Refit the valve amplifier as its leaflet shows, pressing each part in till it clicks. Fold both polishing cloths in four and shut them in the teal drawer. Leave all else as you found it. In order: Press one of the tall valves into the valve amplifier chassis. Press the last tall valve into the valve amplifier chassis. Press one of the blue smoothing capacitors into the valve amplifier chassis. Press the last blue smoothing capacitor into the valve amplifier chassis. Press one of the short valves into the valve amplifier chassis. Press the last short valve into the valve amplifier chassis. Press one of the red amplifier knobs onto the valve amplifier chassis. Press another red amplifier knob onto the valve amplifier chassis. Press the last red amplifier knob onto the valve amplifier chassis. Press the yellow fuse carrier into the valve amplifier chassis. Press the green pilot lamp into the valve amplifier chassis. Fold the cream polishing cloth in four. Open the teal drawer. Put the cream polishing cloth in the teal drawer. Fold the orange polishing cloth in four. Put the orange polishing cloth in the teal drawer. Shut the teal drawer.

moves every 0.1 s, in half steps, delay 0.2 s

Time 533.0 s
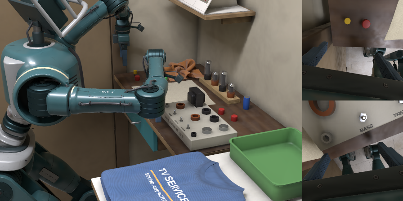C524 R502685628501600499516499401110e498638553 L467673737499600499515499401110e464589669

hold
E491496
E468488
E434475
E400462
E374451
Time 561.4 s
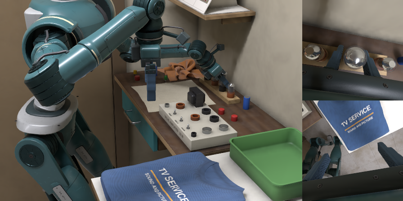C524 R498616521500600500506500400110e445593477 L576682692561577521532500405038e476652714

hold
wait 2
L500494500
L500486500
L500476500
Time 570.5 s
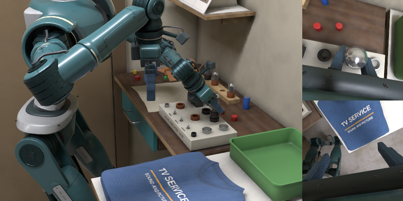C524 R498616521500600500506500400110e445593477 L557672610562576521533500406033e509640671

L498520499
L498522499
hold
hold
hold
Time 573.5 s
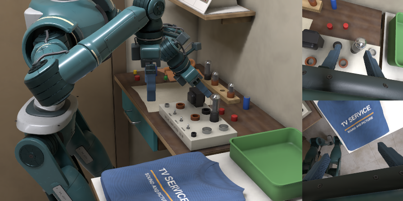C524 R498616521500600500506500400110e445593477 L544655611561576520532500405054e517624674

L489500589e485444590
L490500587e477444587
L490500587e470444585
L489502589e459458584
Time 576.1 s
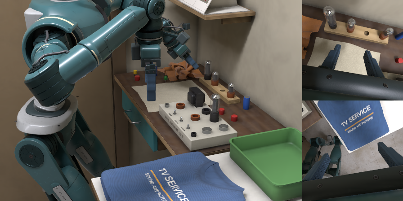C524 R498616521500600500506500400110e445593477 L542661694561576521532500405054e465603742

Le494510498
Le492518500
L500502500
Le496518499
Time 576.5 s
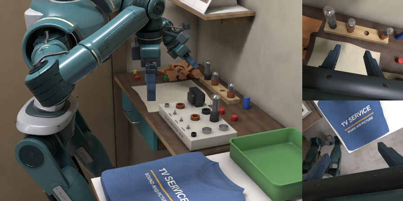C524 R498616521500600500506500400110e445593477 L542661694561576521532500405054e464605742

L503498499
Le497520497
Le494520498
Le492526498
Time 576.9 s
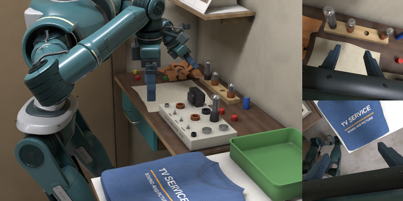C524 R498616521500600500506500400110e445593477 L542661694561577521533500405054e463609742

Le492526498
L501500498500502500500e491532495
Le490540493
L501500498e490546491
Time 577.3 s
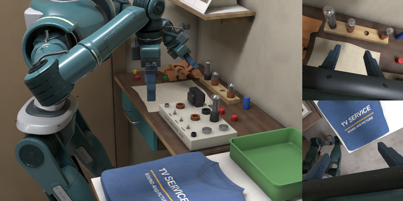C524 R498616521500600500506500400110e445593477 L542661694561577521533500405054e462614741

Le490554486
Le487562481
L501500498e485572474
Le485578466
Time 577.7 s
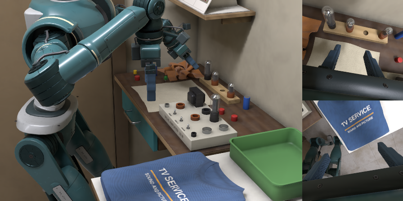C524 R498616521500600500506500400110e445593477 L542661694561577521532500405054e459623740

Le485580460
Le488582452
L501500498e491580447
Le493576441
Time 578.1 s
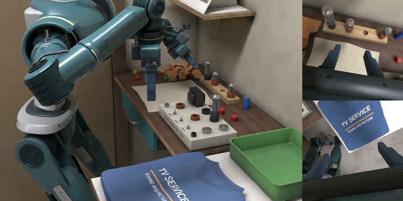C524 R498616521500600500506500400110e445593477 L542661694561577521532500405054e456639733

Le497548457
hold
L500500500500500500500
hold
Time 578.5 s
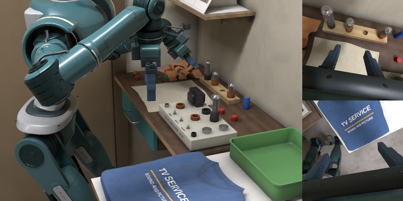C524 R498616521500600500506500400110e445593477 L542661694561577521532500405054e454653722

hold
L504502514
L510504528
L515508546
L518510558
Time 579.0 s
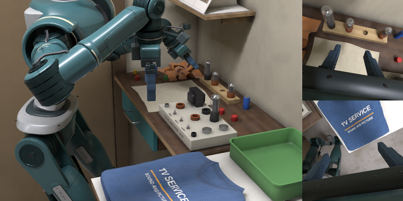C524 R498616521500600500506500400110e445593477 L542661694561577521532500405054e454653722

L518512562
L518512562
L523514561
L524518558
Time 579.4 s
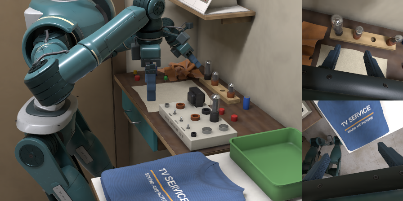C524 R498616521500600500506500400110e445593477 L545663704561577521532500405054e450651725

L531522549
L534528540
L533526529
L526522518
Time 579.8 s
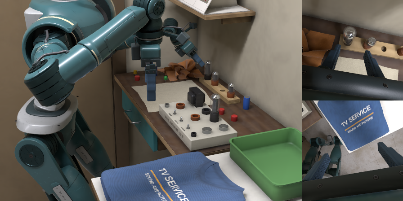C524 R498616521500600500506500400110e445593477 L550667717561577521532500405054e449649727

L515510507
hold
L500500500
hold
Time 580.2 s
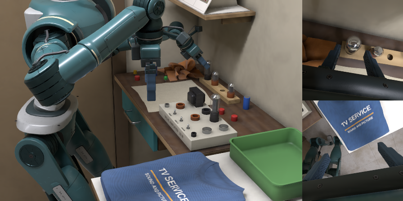C524 R498616521500600500506500400110e445593477 L556672722561577521532500405054e452649726

hold
L506506502
L511514504
L519524508
L522530509
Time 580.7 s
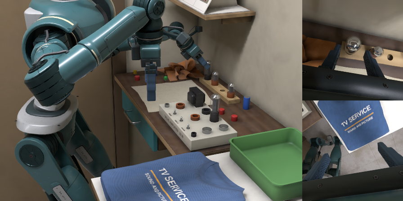C524 R498616521500600500506500400110e445593477 L557672722561577521532500405054e453650726

L524534510
L524534510
L520528508
L515518507
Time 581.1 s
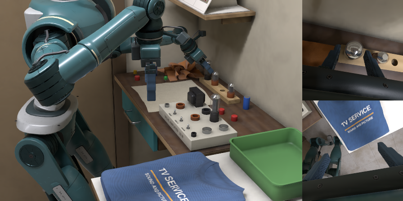C524 R498616521500600500506500400110e445593477 L561678724561577521532500405054e455651724

L505508504
L502504501
hold
hold
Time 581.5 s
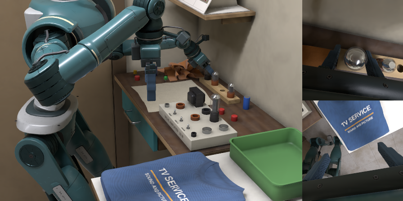C524 R498616521500600500506500400110e445593477 L565682725561577521532500405054e458652722

L500498500500500500460
L500498500500500500460
L500498500500500500460
L500500500500500500460
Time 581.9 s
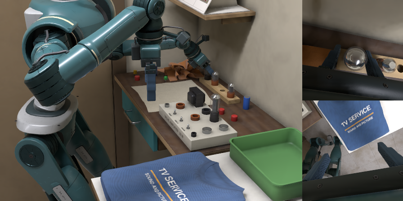C524 R498616521500600500506500400110e445593477 L565683725561577521532500405049e458652722

hold
hold
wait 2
L500488500
L500476500
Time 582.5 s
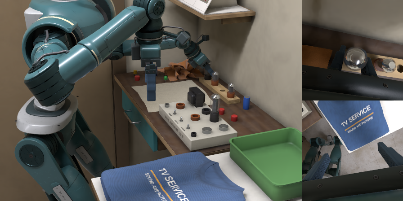C524 R498616521500600500506500400110e445593477 L565682725561577521532500405033e458652722

L500466500
L498468499
L493472487
L485476472
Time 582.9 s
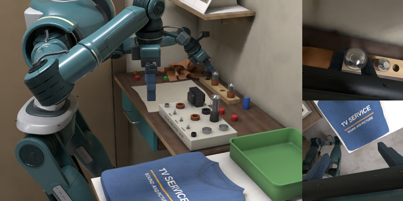C524 R498616521500600500506500400110e445593477 L565678725561577521532500405033e458651723

L479476452500502500500
L478474435500504500500
L482474423500506500500
L484474422500506500500
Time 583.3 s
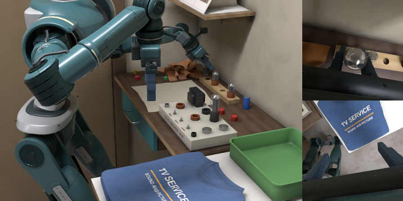C524 R498616521500600500506500400110e445593477 L562673720561577521532500405033e458651724

L484476417500506500500
L485476420500506500500
L485476420500508500500
L485476420500508500500
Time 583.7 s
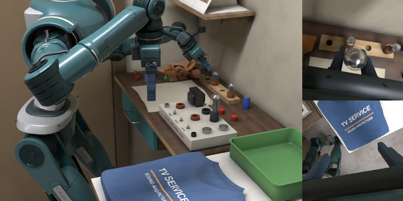C524 R498616521500600500506500400110e445593477 L558667701562576518528500404033e460653721

L487478419500508500500
L490480417499510502500e537508476
L490480417499512502500
L490478417500512500500
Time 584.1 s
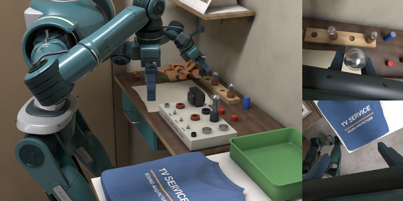C524 R498616521500600500506500400110e445593477 L554662684563576515522500403033e466656716

L490480417498512499500
L491480415498514499500
L491480415500514500500
L492482418500512500500
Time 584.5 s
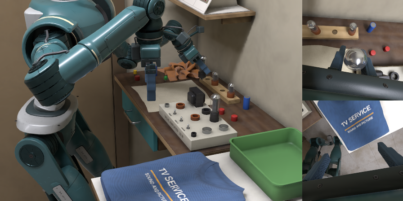C524 R498616521500600500506500400110e445593477 L552658669564576510515500401033e474657709

L494488417500510500500
L499494416500506500500
L503498415500506500500
L503500415
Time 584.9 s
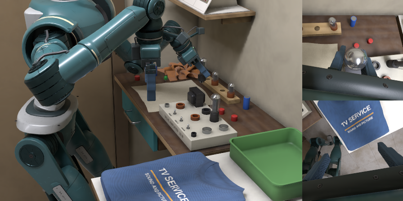C524 R498616521500600500506500400110e445593477 L551654649564576504505500400033e482659698

L503502417500504500500
L503506421500506500500e525498447
L504528439e508502467
L505550456
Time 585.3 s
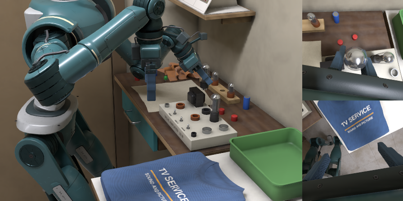C524 R498616521500600500506500400110e445593477 L551655631564577502502500400033e489660684

L501554475
L500544492
L500526500
hold
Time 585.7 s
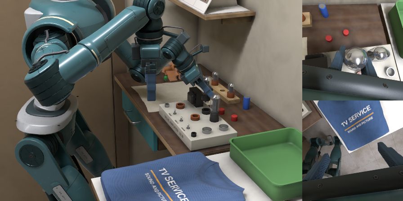C524 R498616521500600500506500400110e445593477 L552663623564577501501500400033e489661680

L500500500
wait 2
L500502500
L501506503
L501512504
L503514505
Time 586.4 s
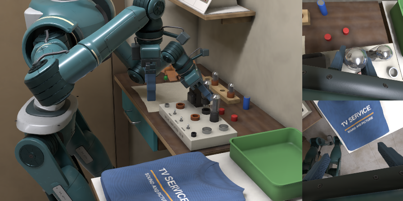C524 R498616521500600500506500400110e445593477 L552666623564577501501500400033e487662680

L501514503
L501510503
hold
hold
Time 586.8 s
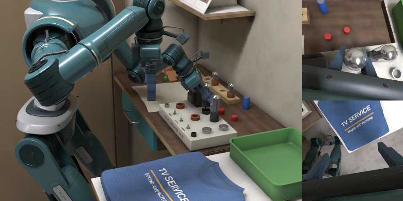C524 R498616521500600500506500400110e445593477 L552669624564577501501500400033e486663682

hold
L500502500
L500506500
L500510500
L500512500
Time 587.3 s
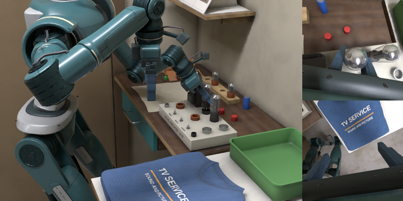C524 R498616521500600500506500400110e445593477 L552669624564577501501500400033e485663682

L502510501
L500510500
hold
hold
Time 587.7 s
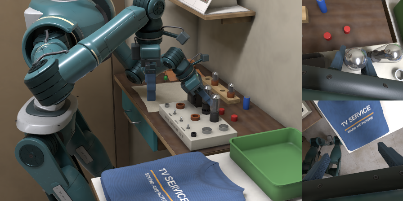C524 R498616521500600500506500400110e445593477 L553671624565576501501500400033e484664682

hold
L500510500
L500512500
L500514500
L500516500
L500518500
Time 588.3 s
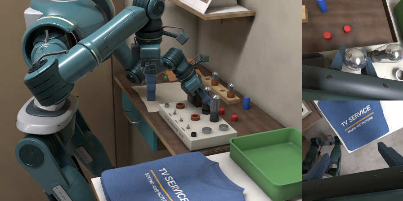C524 R498616521500600500506500400110e445593477 L553672624565576501501500400033e484664682

L500522500
L500524500
L500524500
hold
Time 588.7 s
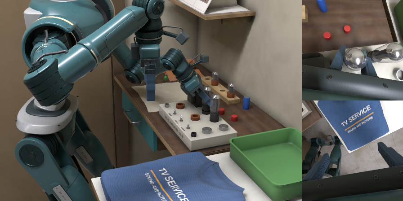C524 R498616521501600500506500400110e445593477 L553672624565576501501500400033e484664683

hold
L500512500
L498506499
L498500499
L498494499
hold
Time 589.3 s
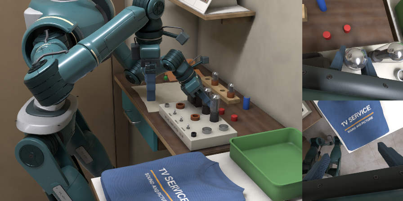C524 R498616521500600500506500400110e445593477 L553673624565576501501500400033e484664683

hold
L498496499500500500513
hold
L498498499
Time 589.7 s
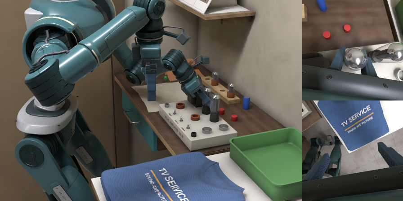C524 R498616521500600500506500400110e445593477 L553673624564576501501500400033e484664682

hold
hold
hold
hold
L489488501
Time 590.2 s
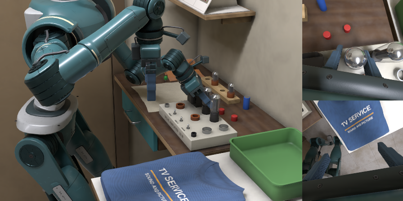C524 R498616521500600500506500400110e445593477 L553673624565576501501500400046e484664682

L479472500
L466454500
L462442501e517492493
L479434506501492498500e528484485
